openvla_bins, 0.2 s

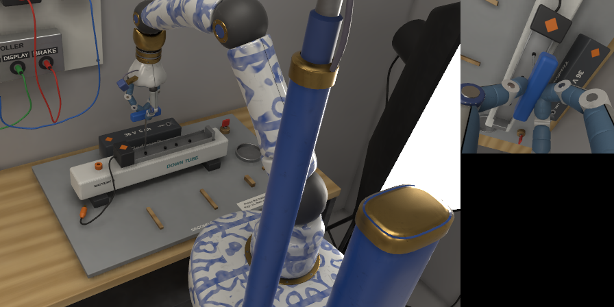R -212 -106 1307, -14 78 61, -48 -59 65, 9, tips 0 -18 145, 6 8 142, -3 8 141. Base. Camera 1797, 11 -78 -61

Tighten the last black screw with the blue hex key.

127 127 126 139 57 73 64 128 128 128 128 128 128 128 128 128 128 128 128
